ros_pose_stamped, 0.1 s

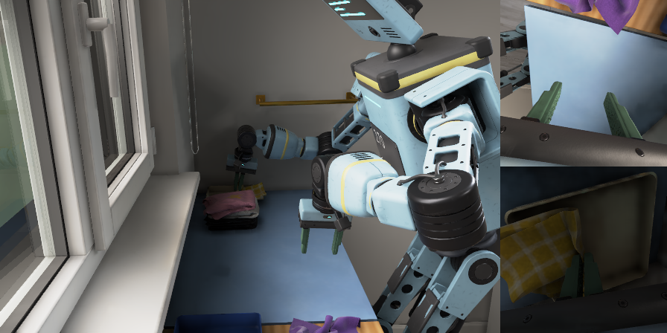R 522 -457 817, 19 -13 -97, 98 4 19, 4. L 305 227 912, 8 -23 -97, 100 3 7, 61. Base. Camera 442 1195 1416, 2 -95 -30, -100 -1 -3
right_pose: {position: {x: 0.5219, y: -0.4571, z: 0.8174}, orientation: {x: 0.694, y: 0.710, z: 0.022, w: 0.115}}
right_gripper: {position: 0.0045}
left_pose: {position: {x: 0.3048, y: 0.2272, z: 0.9124}, orientation: {x: 0.693, y: 0.710, z: -0.055, w: 0.110}}
left_gripper: {position: 0.0605}
base: {forward: 0.0000, left: 0.0000, turn_left: 0.000}

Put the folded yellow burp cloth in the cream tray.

right_pose: {position: {x: 0.5355, y: -0.4588, z: 0.8135}, orientation: {x: 0.694, y: 0.712, z: 0.007, w: 0.103}}
right_gripper: {position: 0.0065}
left_pose: {position: {x: 0.3048, y: 0.2274, z: 0.9125}, orientation: {x: 0.693, y: 0.711, z: -0.056, w: 0.110}}
